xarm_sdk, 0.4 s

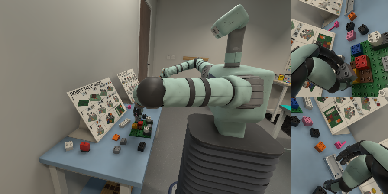R 442 -370 132, 0 0 -100, 91 42 0, 46, tips 13 10 105, 18 68 105, 3 69 105. L 478 6 90, 1 -1 -100, -61 79 -1, 26, tips 13 -19 104, 19 -57 106, 3 -58 105. Base. Camera 291 714 483, 19 -92 -33, -97 -22 5
right.set_servo_cartesian([442.1, -369.6, 132.2, -179.9, 0.1, 114.9])
right.set_gripper_position(488)
right.move_thumb(12.7, 9.6, 104.6)
right.move_index(17.6, 68.3, 105.2)
right.move_middle(3.4, 68.7, 105.2)
left.set_servo_cartesian([478.1, 6.5, 90.2, -179.4, 0.3, -142.4])
left.set_gripper_position(271)
left.move_thumb(12.8, -19.3, 104.3)
left.move_index(18.9, -57.1, 105.5)
left.move_middle(3.0, -58.0, 104.9)
base.move(0.0, 0.0, 0.0)

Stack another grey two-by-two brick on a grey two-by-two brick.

right.set_gripper_position(491)
right.move_thumb(12.7, 8.7, 104.6)
right.move_index(17.6, 68.1, 105.3)
right.move_middle(3.4, 68.7, 105.1)
left.set_servo_cartesian([439.4, -12.1, 89.7, -179.5, -0.3, -159.0])
left.set_gripper_position(113)
left.move_thumb(16.8, -48.3, 94.3)
left.move_index(17.2, -37.6, 98.9)
left.move_middle(3.3, -48.2, 101.6)
